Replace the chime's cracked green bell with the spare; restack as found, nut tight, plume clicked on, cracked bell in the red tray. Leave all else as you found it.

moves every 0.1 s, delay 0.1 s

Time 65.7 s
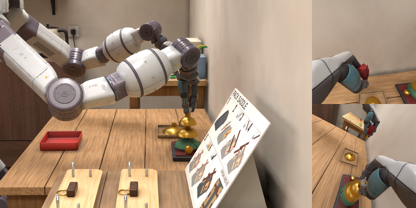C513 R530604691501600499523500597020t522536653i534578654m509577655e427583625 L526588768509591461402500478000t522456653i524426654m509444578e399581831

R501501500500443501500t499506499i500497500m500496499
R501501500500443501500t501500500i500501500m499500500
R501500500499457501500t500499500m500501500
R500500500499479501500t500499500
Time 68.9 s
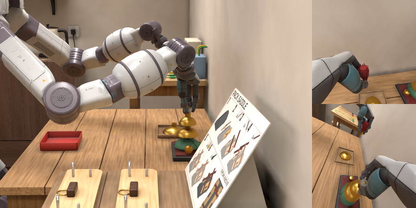C513 R530604691501600499537500593020t522536653i534577655m509576655e424586625 L526588768509591461402500478000t521456653i524426654m509444578e399581831

R500501500500443502500t500512497i499493498m500494498
R500501500500443502500t500505499i500498499m500498499
R500501500500445501500t500499500i500501500m500501500
R500500500500463501500
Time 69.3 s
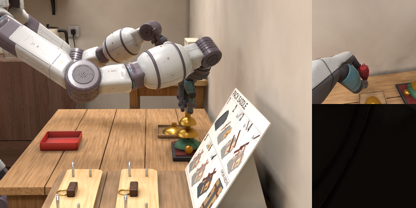C513 R531604691501600501449500586021t522536654i534578655m509577655e444565638 L526588768509591461402500478000t521456653i524426654m509444578e399581831

Rt500499500i500501500m500501500e512482510 Lt504480493
Ri500501500m500502500
R500499499t500498500i500503500m500503500
Rt500495500i499507500m500508500
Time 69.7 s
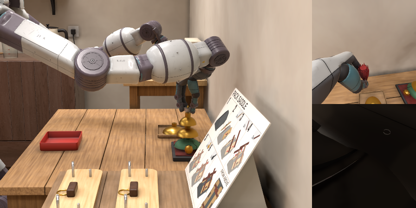C513 R530604691500600500438500578024t522535654i534580655m509579655e447561640 L526588768509591461402500478000t521456653i524426654m509444578e399580831

Rt500493500i499508500m500510500
Rt500496500i500505500m500507500
Rm500502500
hold
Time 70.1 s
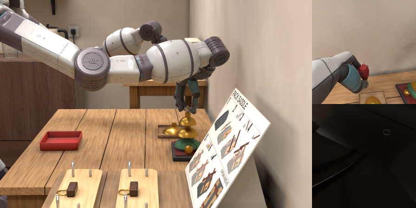C513 R531604691500600500438500579038t522529654i534587655m509588655e447561640 L526588768509591460402500478000t521456653i524426654m509444578e399580831

R500500500500510500500
R500500500500532500500
R499501499500549500500
R499500498500555500500
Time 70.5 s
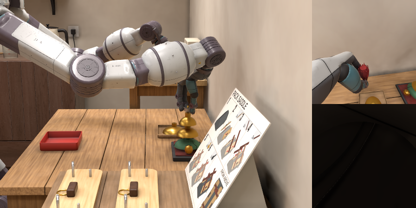C513 R531604692500600499473501596038t522529654i534587655m509587655e440570633 L526588769509591460402500478000t521456653i524426654m509444578e399580831

R499499499501555499500
R499499501501555499500e459544486
R499500501501555499500e461544499
R500500501501554499500
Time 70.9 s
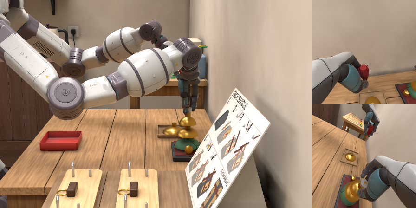C513 R530604691499600499550501586038t522529654i534587655m509587655e424587626 L526588768509591460402500478000t521456653i524426654m509444578e399581831

R500499500500553498500t500504500i500496500m500497500
R500499499500553498500t500507500i500493500m500494500e479526519
R500500500500554499500
R500500501499556499500t500506499i499493499m500494499
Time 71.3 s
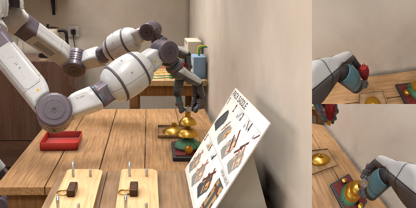C513 R530604691499600501596501526027t522534654i534581655m509582655e415598633 L526588768509591461402500478000t521456653i524426654m509444578e399580831

R500499501498557499500t500505499i499493499m500494499
R500499501498558499500t500500499i500494500m500494500
R501499501498556500500i500499500m500495500
R500498501498537500500t500501500i500498500m500501500
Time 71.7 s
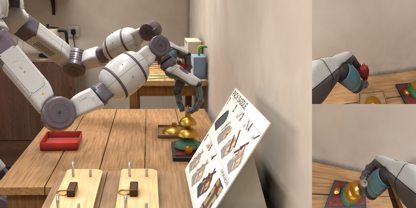C513 R530604691500600502590501456022t521535653i534577655m509577655e415601649 L526588768509591461402500478000t521456653i524426654m509444578e399580831

R500499501498513500500t501508499i499497499m500499499
R500500499498482500500t502513497i499494498m500496497e497501479
R500500499499457500500t502511498m500495498
R499500499500445500500t501511497m500495498
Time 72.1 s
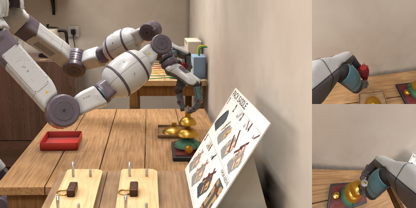C513 R530604692499600500593500462020t522536653i534576655m509577654e416601650 L526588768509591460402500478000t521456653i524426654m509444578e399580831

R500500499501443499500t500512497i499494498m500495498
R500500499501442499500t500513497m500494498
R500500499501442500500i499493498
R501500499502443501500t499513497
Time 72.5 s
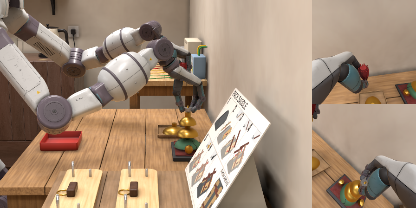C513 R530604691500600498594500534019t523537653i534576655m509577654e415598635 L526588768509591460402500478000t521456653i524426654m509444578e399580831

R501500499502445501500
R501500499502445501500
R501501500502445501500
R501501500501444501500
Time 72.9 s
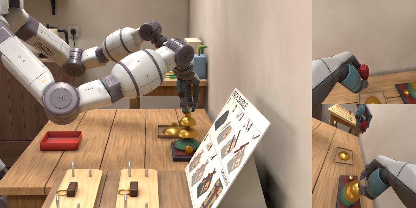C513 R530604691500600499531501595019t522537653i534576655m509577654e427583626 L526588768509591461402500478000t521456653i524426654m509444578e399580831

R501501500501443501500t499512497i498494499
R501501500501443501500t500505499i499497499m500497499
R501501500500443501500t501500500i500500499m500501500
R501500500499459501500t500499500i500501500
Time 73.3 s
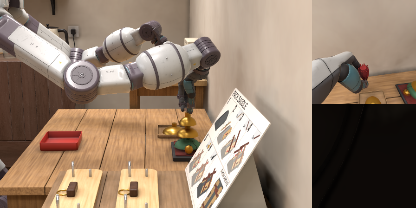C513 R530604691501600501461500592020t522537653i534577655m509577654e440570633 L526588768509591461402500478000t521456653i524426654m509444578e399580831

R501500501499481501500i500501500m500501500
R500500500t499499500i500501500m500501500
Rt500498500i500502500m500502500
Rt499494500i500507500m500507500
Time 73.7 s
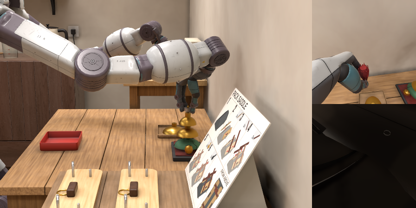C513 R531604691501600500438500578024t522535653i534579655m509579654e447561641 L526588768509591461402500478000t521456653i524426654m509444578e399580831

Rt499493500i499510500m500510500 Lt504479493i503519493
Rt499496500i499507500m500507500
Ri500503500m500503500
hold
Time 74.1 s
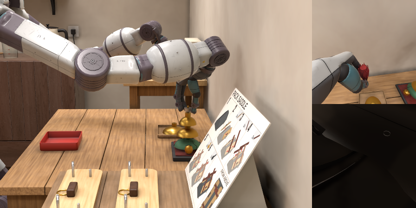C513 R531604691500600500438500578038t521529653i534587655m509588654e447561641 L526588768509591460402500478000t522456653i524426654m509444578e399580831

Ri500499500m500499500e501497496
R500500500500501500500
R500500500500516500500e492505479
R500500500500537500500
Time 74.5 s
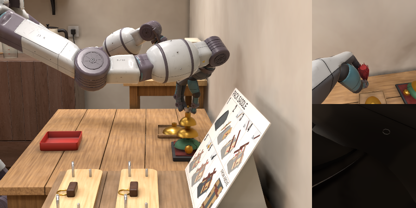C513 R531604692500600500440500580037t521529653i534587655m509587654e447560640 L526588768509591460402500478000t522455653i524426654m509444578e399581831

R499500498501551500500
R498500498502555499500
R499499500501554499500e460542473
R500499501501553499500e460549497
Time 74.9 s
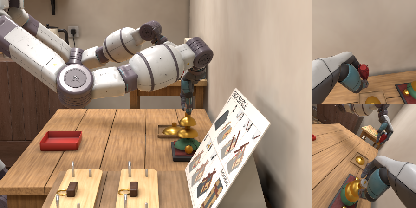C513 R530604691499600499517501599037t521529653i534587655m509587654e432576623 L526588768509591461402500478000t522455653i524426654m509444578e399581831

R500500501501553499500e462547507
R500500500501553499500
R500498499500553498500t500503500i500498500m500498500
R500499500500553498500t500505500i500495500m500495500e481526520
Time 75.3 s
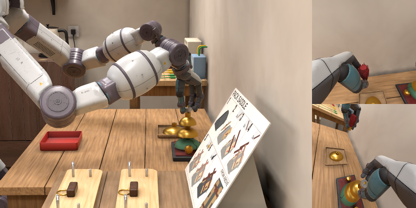C513 R531604691499600500574501567037t521529653i534586655m509587654e421589625 L526588769509591460402500478000t522455653i524426654m509444578e399580831

R500499501500554499500t500505500i500495500
R500500502499556499500t500505500i500495500m500495500
R500499501498557499500t500504500i500494500m500495500
R500500501498558500500t500504500i500495500m500495500
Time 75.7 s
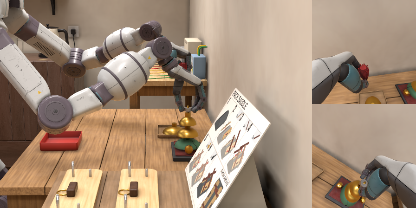C513 R531604691499600501600501493026t521535653i534581655m509581654e416599636 L526588768509591461402500478000t522455653i524426654m509444578e399581831

R500499500498554500500t500499500i500494500m500495500
R500499501498535499500t500502500i500499500m500499500
Rt501507498i499497499m500498499
R499500499498503500500t502513497i499496498m500496498
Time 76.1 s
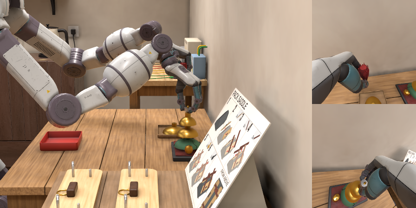C513 R531604692500600501577500437022t521535654i534577655m509578655e418600656 L526588769509591460402500478000t522455653i524426654m509444578e399580831

R500500499499497500500t502512497
R500500499499477500500m500496498e495501474
R500500499500455500500t501512497i499495499m500495498
R500500498500444500500t501513496i499494498
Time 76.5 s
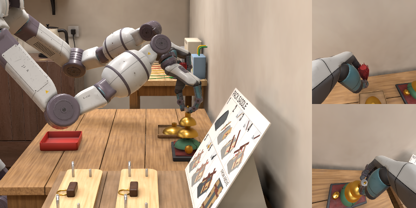C513 R530604692500600499589500455020t522537653i534577654m509578654e418600653 L526588769509591460402500478000t522455653i524426654m509444578e399580831

R500499499501443500500
R501499500501443500500t495513496i499493498
R501499499502444500500t492512497m500495498
R500499498502445500500
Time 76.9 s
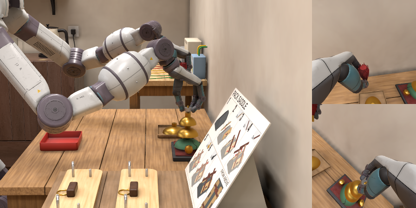C513 R530604692500600498594501534017t530539653i533575654m509577654e416597633 L526588768509591460402500478000t522455653i524426654m509444578e399580831

R501499498502446501500t487511497i499497499
R503499495502447501500m500493497
R504499496502447501500t486508497
R503499497502446501500
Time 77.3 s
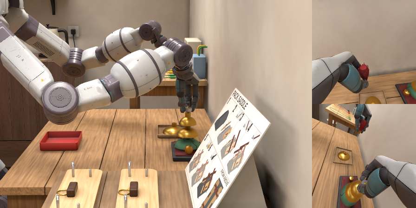C513 R530604692500600499535501594015t531540653i533575654m509578654e427583624 L526588768509591461402500478000t522455653i524426654m509444578e399580831

R503499498501444501500m500494498
R505499498500443500500t492509497i500497499
R505499499500442500500
R504497500500454501500
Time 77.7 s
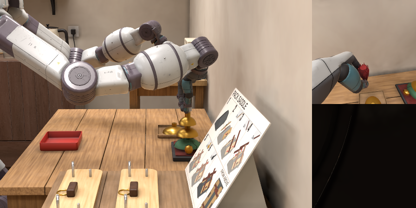C513 R530604691501600500465501594014t531542652i533574654m508578654e438571631 L526588768509591461402500478000t522455653i524426654m509444578e399580831

R503495500500476501500
R503495501t488506498i499495498
Rt489506498i499496499
hold
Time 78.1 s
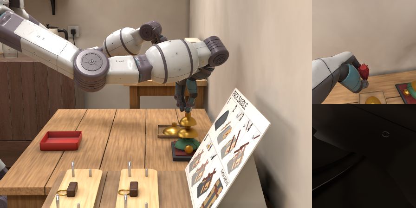C513 R530603691500600500438500579011t534545651i533574653m509578654e446561639 L526588768509591461402500478000t522455653i524426654m509444578e399581831

R503496502
hold
hold
hold
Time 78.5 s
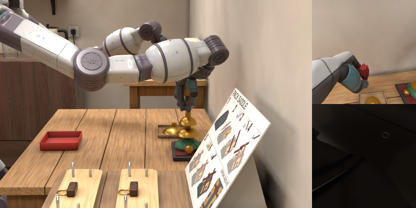C513 R530603691500600500438500579012t530544652i533573653m509580655e447561640 L526588768509591461402500478000t522455653i524426654m509444578e399580831

Rt494507498i500498499
hold
hold
R502500502
R502503502500501500500
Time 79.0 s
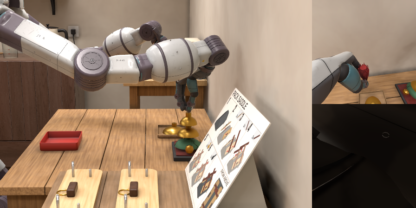C513 R530603691500600500438500578012t530543652i533572653m509580655e447561640 L526588768509591461402500478000t522455653i524426654m509444578e399580831

R502504502500507500500t496508498m499491496
R502505502500517500500e490513485
R502504501501534499500e478526472
R502503500501549499500e466538465
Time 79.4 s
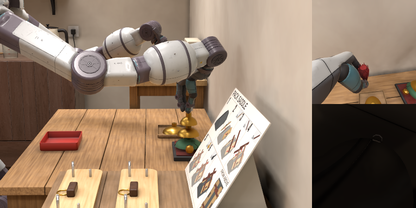C513 R530604691500600499453501588012t531543652i533572653m508579654e445563637 L526588768509591460402500478000t522455653i524426654m509444578e399581831

R502502500501555499500
R502502500501556499500e460543476
R503502499501555499500e461544490
R502502498501553499500
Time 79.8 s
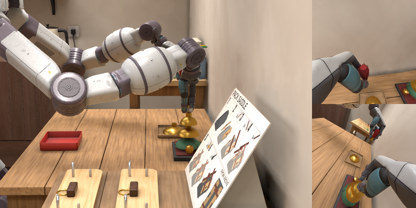C513 R530604692499600499528501596012t531544652i533572653m508579654e431579625 L526588768509591460402500478000t522455653i524426654m509444578e399581831

R502501497501538499500
R502501496501517499500t496507498m500492498
R502502496500505499500
hold
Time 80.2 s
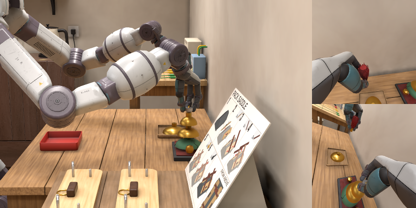C513 R530604693500600501566500575012t531544652i533573653m509580655e421589624 L526588769509591460402500478000t522455653i524426654m509444578e399581831

hold
R502501496t497506498
R503500497t499503499i500499500m500496499
R504500497t500499500i500501500m500499500
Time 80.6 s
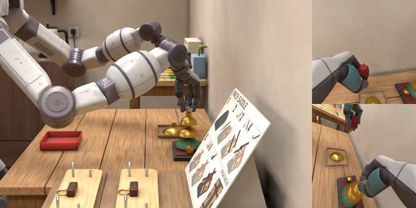C513 R530604693500600500566500575012t532544652i533573653m509580655e421589624 L526588768509591460402500478000t522455653i524426654m509444578e399581831

R504499496500504500500m500501500
R504499497500521500500t498499500i500501500m500502500
R503499498500540500500t487497501i500502501m500498499e487518515
R502499498499551500500t488502499i499499500m500495498
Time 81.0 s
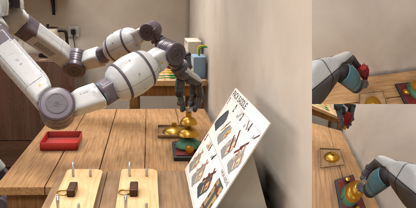C513 R531604692500600500580500560017t534541652i534576654m509581655e420591625 L526588768509591460402500478000t522455653i524426654m509444578e399581831

R501500498499553500500t491508498i499497499m500493498
R501500498499553499500t497512496i499495498
R502500499499553499500t500513497i499495499
R501500498498553500500t501513497
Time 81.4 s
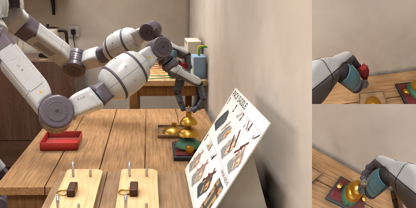C513 R531604692500600502599501488019t526538653i534576654m509579654e416599638 L526588769509591460402500478000t522455653i524426654m509444578e399581831

R501499498498549500500t501513497
R501499499498531500500t501513497
hold
R500499498498501500500
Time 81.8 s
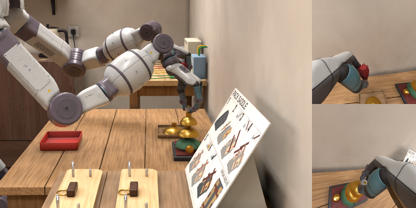C513 R531604692500600501577501436019t527538654i533576654m509578654e419599657 L526588769509591460402500478000t522455653i524426654m509444578e399581831

hold
hold
hold
hold
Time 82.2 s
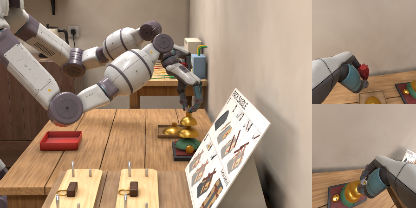C513 R531604692500600500577500436018t528538654i534577655m509578654e420599657 L526588768509591460402500478000t522455653i524426654m509444578e399581831

hold
Rt500506498i499497499m500498499
Rt500501500i500499500m500500501
Rt500499500i500501500m500501500
R500500499m500501500
Rt499500500i500502500m500502500
Rt499500500m500502500
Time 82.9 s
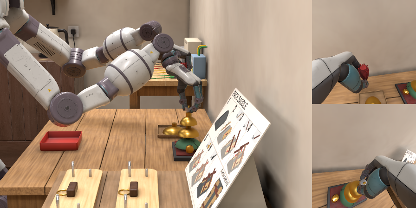C513 R531604692500600500577500436022t529536654i534578655m509579654e420599657 L526588768509591460402500478000t522455653i524426654m509444578e399581831

Rt499496500i500506500m500505500
Rt495492499i500508500m500507500
Rt492492499m500505500
Rt494496499i500503500
Rt497500500
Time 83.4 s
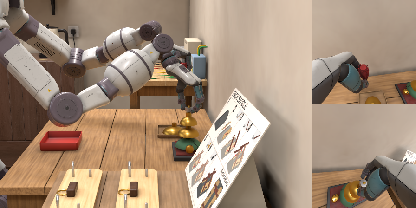C513 R531604692500600500577500436037t523528653i534586655m509586655e420599657 L526588768509591460402500478000t522455653i524426654m509444578e399581831

hold
Rt499501500
R499499499
R498499499 Lt504479492
hold
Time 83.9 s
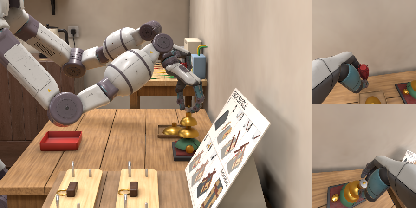C513 R531603691500600500577500437036t521529653i534586655m509586655e419599657 L526588768509591460402500478000t522455653i524426654m509444578e399581831

hold
Rt500501500i500498500m500498500
Rt500505500i500494500m500495500
Rm500495500
Ri500494500m500495500
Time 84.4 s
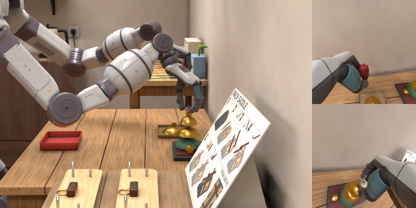C513 R531603691500600500577500437033t521531653i534584655m509584655e419599657 L526588768509591460402500478000t522455652i524426654m509444578e399581831

Rt500504500i500494500m500495500
Rt500504500i500494500m500495500
Rt500499500i500499500m500495500
Rm500495500
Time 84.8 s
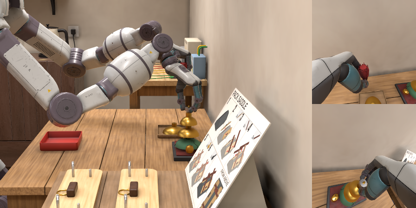C513 R531603691500600500577500437023t521535653i534578655m509577655e419599657 L526588768509591460402500478000t522455652i524426654m509444578e399581831

Rt500504499i499496499m500499499
Rt500509498i499493498m500497498
Rt501513497i499492498m499496497
Rt501510498
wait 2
R500500501500479500500m500497499e495502477
R501500501500458500500
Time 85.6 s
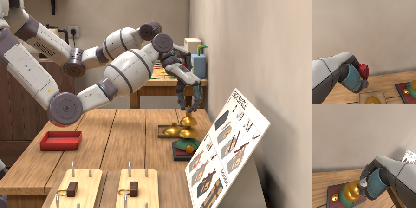C513 R531603691500600500577500437020t521535653i534577655m508576654e419599657 L526588768509591460402500478000t522455652i524426654m509444578e399581831

R500500500501448500500t502507498i499494498
R500500500501447500500t502509498i499493498
R500500501501447500500t501510498
R500500501501447500500i499492498
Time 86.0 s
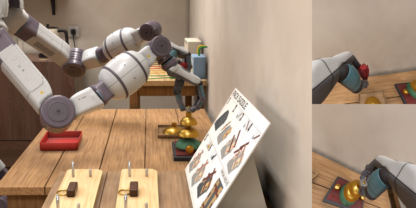C513 R531603691500600498600500508020t521536653i534577655m508576654e417597634 L526588768509591461402500478000t522455652i524426654m509444578e399581831

R500500501502447501500
R500501500502447501500t502510498
R500501500502447501500
R500500501502451501500
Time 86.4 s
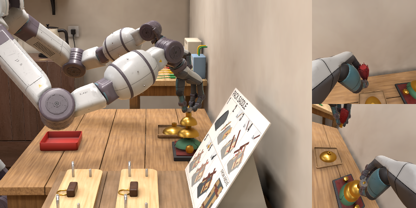C513 R532603691501600499566501575020t520536653i534577655m508576654e423587624 L526588768509591461402500478000t522455652i524426654m509444578e399581831

R500498501501469501500
R500497500501488501500
R499497500
R499497500
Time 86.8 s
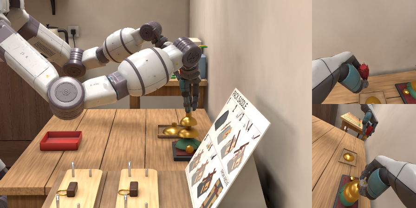C513 R532603692501600500533500594020t521535653i534577655m508576654e428582625 L527588768509591461402500478000t522455652i524426654m509444578e399581831

hold
hold
R499498500500484500500
R499498500500467500500
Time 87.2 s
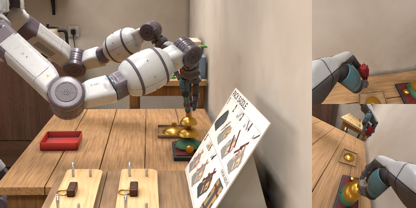C513 R532603692500600500525500597020t520536653i534577655m508576654e430580625 L526588768509591461402500478000t522455652i524426654m509444578e399581831

R500498500500460500500
R500498500499460500500
R500499499499460501500
R500499499499462501500
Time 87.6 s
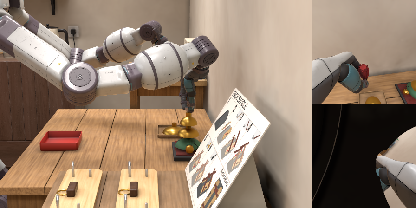C513 R532602692501600501467500594020t520536653i534577655m508576654e442568634 L526588768509591461402500478000t522455652i524426654m509444578e399581831

R500499499499476501500t503510497i498492497
R500498499
R499498499500499500500
hold
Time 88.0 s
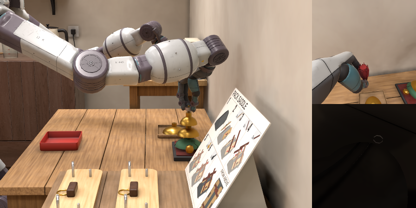C513 R532602692500600500448500585020t521536653i534577655m508576654e446562639 L526588768509591460402500478000t522455652i524426654m509444578e399581831

R500499499
R500499499
hold
hold
R500491499
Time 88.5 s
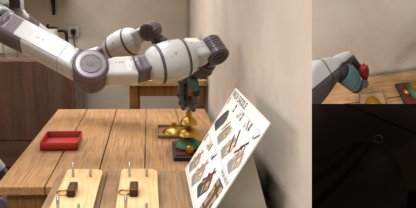C513 R532602692500600501447499585020t520536653i534577655m508576654e446562639 L526588768509591460402500478000t522455652i524426654m509444578e399581831

R500482500e503492495
R500474500e505485490
R499474500499501500500e504484487
R494482500500505500500e499492482
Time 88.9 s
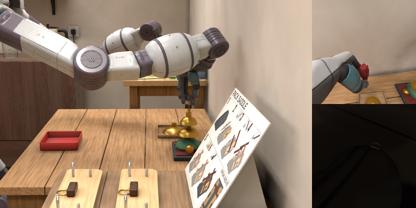C513 R531593692500600500448500585020t521536653i534577655m508576654e447557635 L526588768509591460402500478000t522455652i524426654m509444578e399581831

R489492501500508500500t503511498i498491498m501498500e491505479
R487497501501510500500e488512480
R486499502501511500500
R483498502501514500500
